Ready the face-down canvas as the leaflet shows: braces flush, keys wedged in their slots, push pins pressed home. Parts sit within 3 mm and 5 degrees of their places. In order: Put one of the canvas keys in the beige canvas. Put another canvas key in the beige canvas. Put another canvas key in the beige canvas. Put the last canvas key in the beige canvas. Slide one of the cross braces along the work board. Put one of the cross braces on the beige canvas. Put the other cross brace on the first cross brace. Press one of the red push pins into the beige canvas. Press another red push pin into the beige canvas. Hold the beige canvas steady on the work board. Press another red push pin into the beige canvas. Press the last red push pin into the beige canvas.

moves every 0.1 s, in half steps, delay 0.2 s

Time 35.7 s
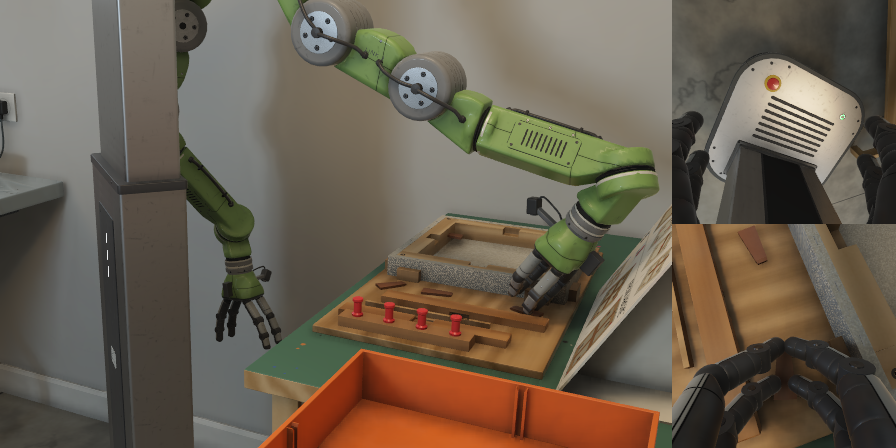C517 R576617541461585536568500573000t518494647i518508647m482511648r482490648e535537548 L456689659512598487576482438126t518574647i518426647m482426647r482574647e410562652

hold
R496496501
R496476501
R499454503
R499436509500504500500
R501430519500510500500
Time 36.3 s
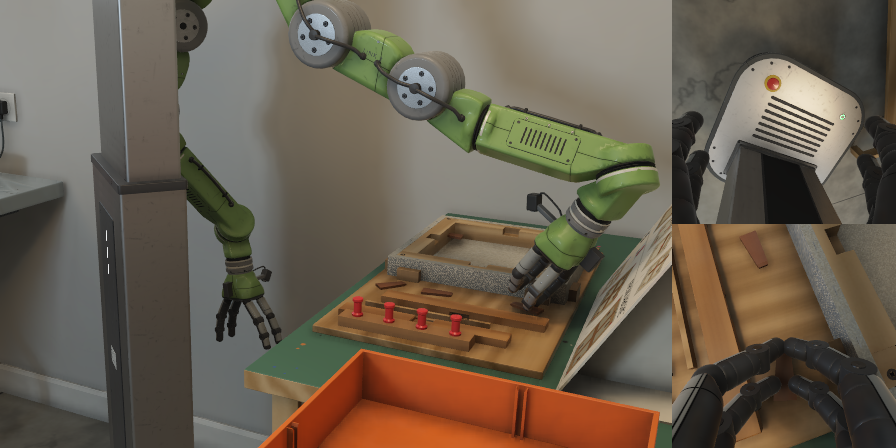C517 R577614541461585536568499573000t518494646i518507646m482511647r482489647e534537549 L456689659512598487576482438126t518574647i518426647m482426647r482574647e410562652

R510446548500524500500
R523468579501540502500e481494527
R531486606501554502500
R536494619503564501500
R536498625503568501500
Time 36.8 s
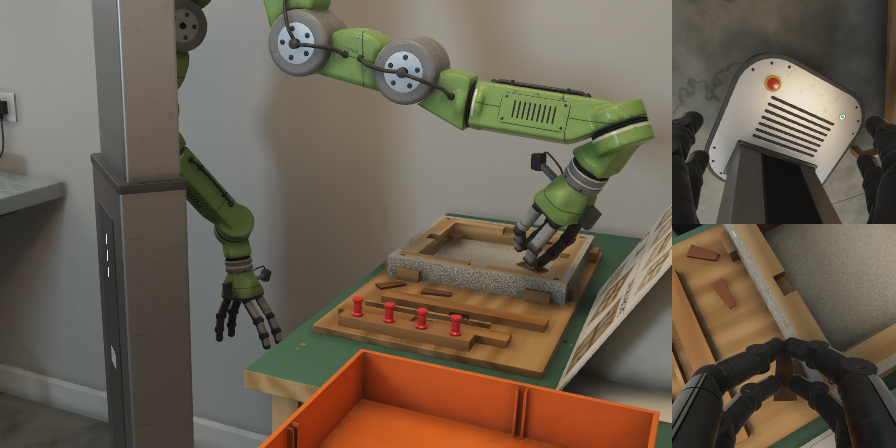C517 R582601556473585544585500552000t518494646i518507646m482511647r482489647e528532555 L456689659512598487576482438126t518574647i518426647m482426647r482574647e410562652

R538498625502568499500
R538498625502568499500
R538500623502568499500
R536504613503562497500t500502499i500497499
R531510602503556497500
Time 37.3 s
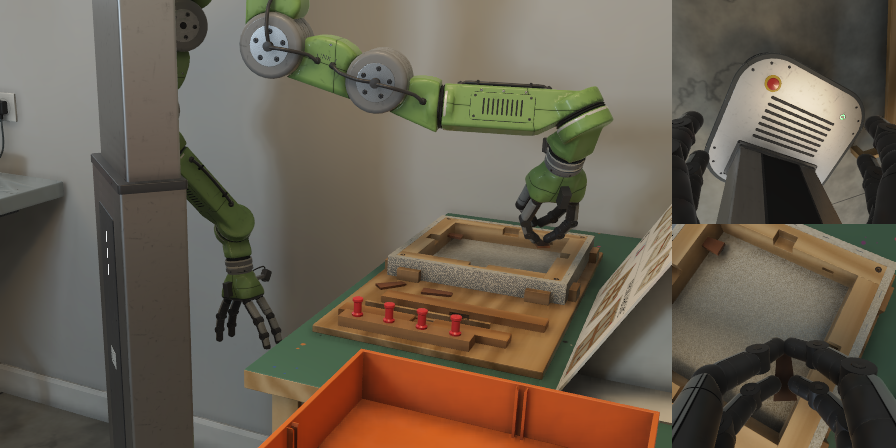C517 R593601589502585552600501494000t518494646i518507646m482511647r482489647e516538568 L456689659512598487576482438126t518574647i518426647m482426647r482574647e410562652

R527522584501544497500
R523532568501534497500
R517544549502522499500
R511548532502512499500
R504534516
